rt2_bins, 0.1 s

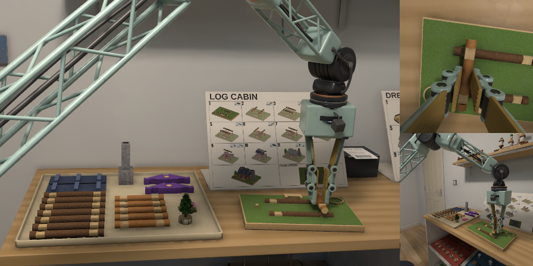R 502 -809 881, 1 -1 -100, 17 99 -1, 17. Base. Camera -664 -278 1355, 95 -17 -25, -17 -98 3

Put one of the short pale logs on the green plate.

0 128 127 126 128 128 128 239 128 128 128
